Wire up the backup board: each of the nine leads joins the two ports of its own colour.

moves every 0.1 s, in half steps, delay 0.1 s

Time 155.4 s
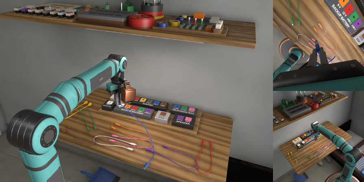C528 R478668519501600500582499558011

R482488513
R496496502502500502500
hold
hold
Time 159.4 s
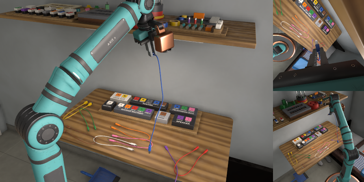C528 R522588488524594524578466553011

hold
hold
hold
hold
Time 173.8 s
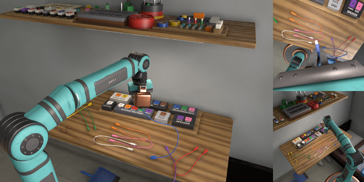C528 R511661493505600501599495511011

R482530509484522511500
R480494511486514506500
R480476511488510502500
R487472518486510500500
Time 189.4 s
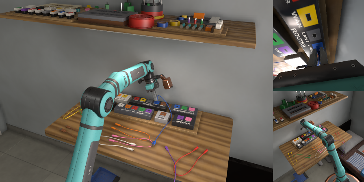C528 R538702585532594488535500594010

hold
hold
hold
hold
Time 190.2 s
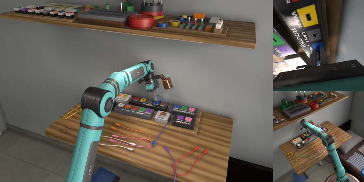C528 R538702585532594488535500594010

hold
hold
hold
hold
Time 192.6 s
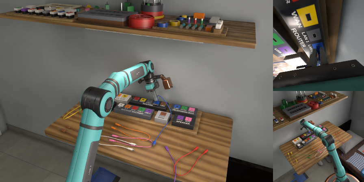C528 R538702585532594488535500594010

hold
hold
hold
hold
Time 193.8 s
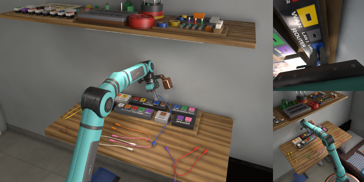C528 R538702585532594488535500594010

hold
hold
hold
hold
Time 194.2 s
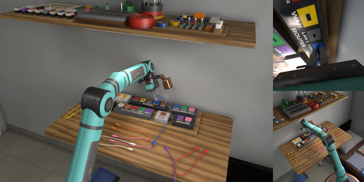C528 R538702585532594488535500594010

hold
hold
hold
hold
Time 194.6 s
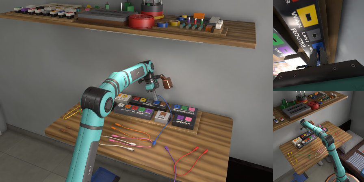C528 R538702585532594488535500594010

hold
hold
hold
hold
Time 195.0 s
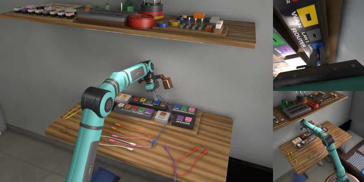C528 R538702585532594488535500594010

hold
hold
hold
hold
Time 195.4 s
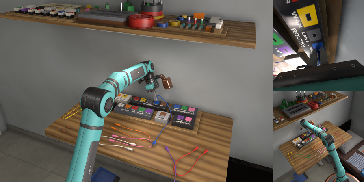C528 R538702585532594488535500594010

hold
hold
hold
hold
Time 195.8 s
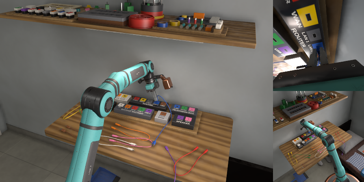C528 R538702585532594488535500594010

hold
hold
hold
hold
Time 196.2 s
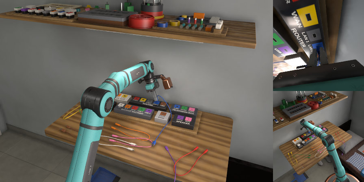C528 R538702585532594488535500594010

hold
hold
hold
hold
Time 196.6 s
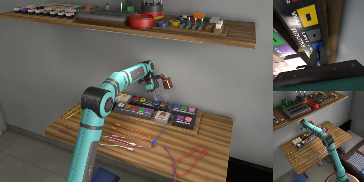C528 R538702585532594488535500594010

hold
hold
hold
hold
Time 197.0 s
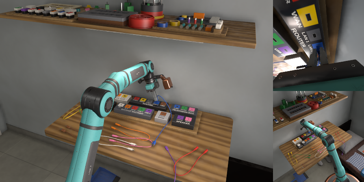C528 R538702585532594488535500594010

R500498496500500500510
R500498496500500500509
hold
R500496498
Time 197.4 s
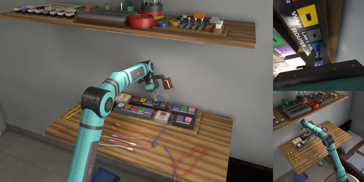C528 R538703585532594488535500594019

R498492498
R492472500
R484448505502500504500
R474418507504498514500
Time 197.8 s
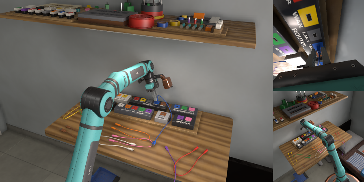C528 R537701585532594488535500594019

R466400503509496522508
R467404483509486528500
R474420455509472528500
R487448412505452524500
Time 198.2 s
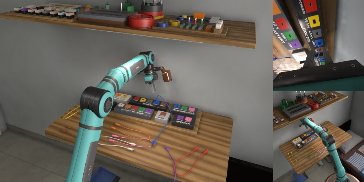C528 R532686585522597493532500595027

R496472378503434518500
R503488354500424514500
R505494344500420512500
R507498342498418510500
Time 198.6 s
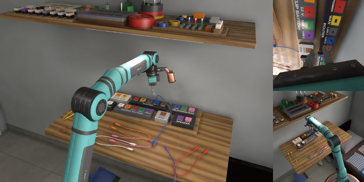C528 R532682563511599501490500600027

R505498342498418510500
R505498342496418508500
R505500342494418510500
R505506344492418510500
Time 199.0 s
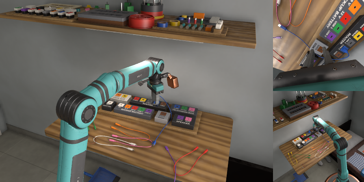C528 R532682537505600503446500584027

R503514350488422512500
R501528366484430513500
R500536390480444513500
R501538424482460511500
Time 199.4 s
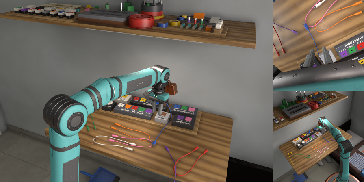C528 R533686514497600497417500555027

R500536452484474509500
R501536466484484509500
R499546468484486507500
R497570462482486509500
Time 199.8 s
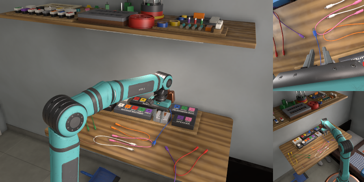C528 R533692507493599487410500544027

R495590458482484507500
R493590462486488506500
R493574474
R493542484
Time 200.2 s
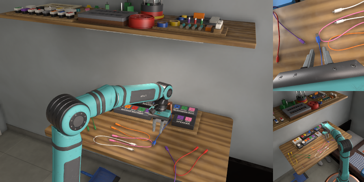C528 R533707501491597478407499537027

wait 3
R500498500
hold
hold
R498498502
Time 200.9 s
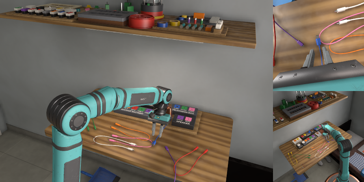C528 R532709500491597478407499537027

hold
hold
hold
R500498500
R502506506512500494500
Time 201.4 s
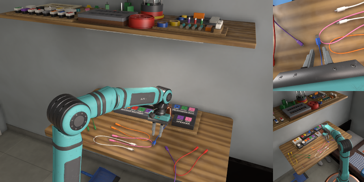C528 R532709500491597478407499537027

R504516514522500489500
R504528514528502489500
R502534512524502491500
R500536504516502493500
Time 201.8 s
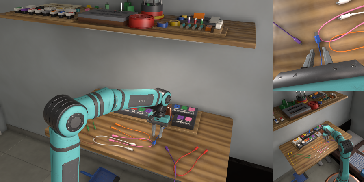C528 R533712502495599489407500538027

R496530494508500496500
R491518482
R487506472
R487500466
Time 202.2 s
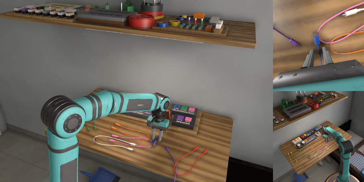C528 R532718501497600494407500538027

R485498467
R489498476
hold
hold
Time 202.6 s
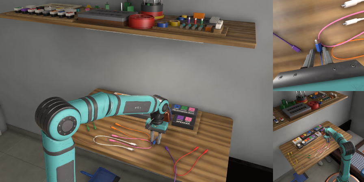C528 R531718497497600494407500538027

hold
R498496498500500500497
hold
R498496498500500500497
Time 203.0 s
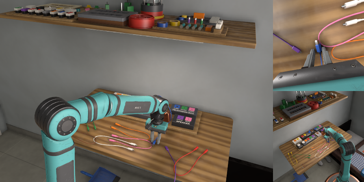C528 R530718496497600494407500538024

R500498500
R500498500500500500497
hold
R498498498500500500497
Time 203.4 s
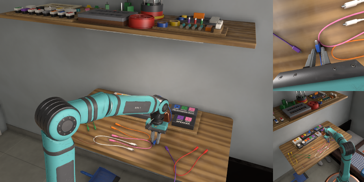C528 R531718496497600494407500538018

hold
R498498498500500500497
hold
R498498500500500500497
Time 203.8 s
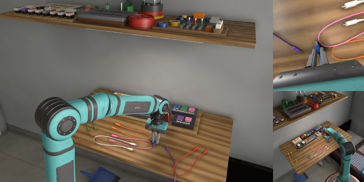C528 R530718496497600493407500538012

hold
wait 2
R502500498
R508504496500500500496
R510506494500500500509
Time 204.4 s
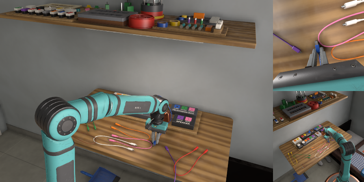C528 R531718496497600493407500538011

R508508496
hold
hold
hold
